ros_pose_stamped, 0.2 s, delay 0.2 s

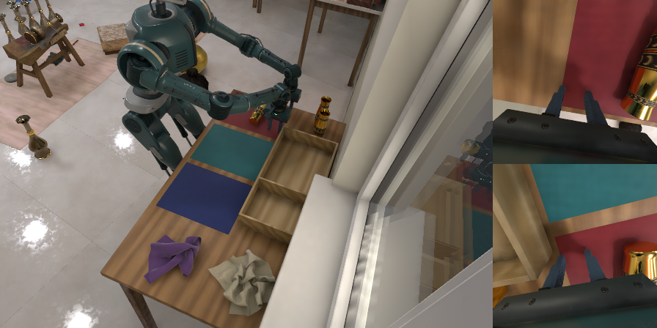R 529 16 21, 0 -1 -100, -100 8 0, 36. L 543 170 22, 0 0 -100, -100 9 0, 36. Base. Camera 694 -1137 1102, -15 63 -76, 95 31 6
right_pose: {position: {x: 0.5288, y: 0.0158, z: 0.0212}, orientation: {x: 0.678, y: -0.735, z: 0.002, w: 0.002}}
right_gripper: {position: 0.0361}
left_pose: {position: {x: 0.5428, y: 0.1703, z: 0.0219}, orientation: {x: 0.676, y: -0.737, z: 0.000, w: 0.003}}
left_gripper: {position: 0.0358}
base: {forward: 0.0000, left: 0.0000, turn_left: 0.000}

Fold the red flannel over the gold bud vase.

right_pose: {position: {x: 0.5279, y: 0.0158, z: 0.0177}, orientation: {x: 0.678, y: -0.735, z: 0.002, w: 0.002}}
left_pose: {position: {x: 0.5424, y: 0.1700, z: 0.0187}, orientation: {x: 0.676, y: -0.737, z: 0.002, w: 0.003}}
base: {forward: -0.0001, left: 0.0000, turn_left: 0.000}
